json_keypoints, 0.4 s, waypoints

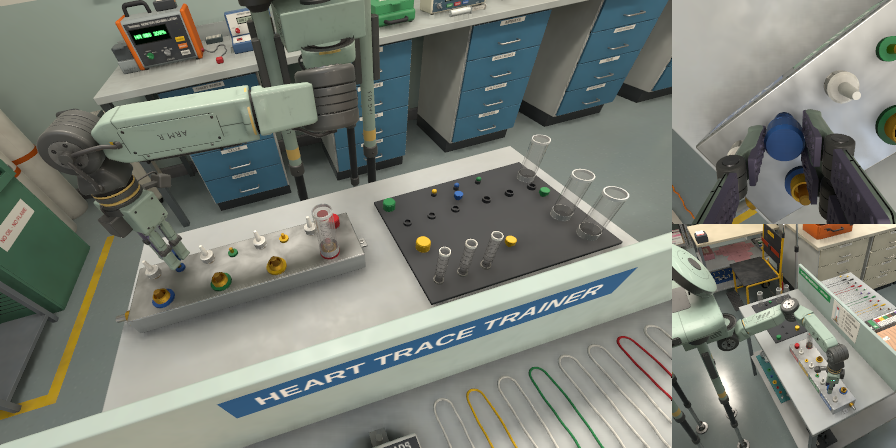R 581 -441 96, 0 0 -100, 61 80 0, 28. Base. Camera 1040 -175 521, -69 11 -71, 26 96 -11
{"arm": {"points": [581.1, -441.4, 215.6, 566.2, -460.4, 95.6, 595.2, -422.2, 95.5]}, "base": [0.0, 0.0, 0.000]}

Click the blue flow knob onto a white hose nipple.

{"arm": {"points": [582.0, -441.7, 198.8, 569.5, -457.8, 78.9, 593.8, -425.8, 78.8]}, "base": [-0.1, -0.2, 0.000]}
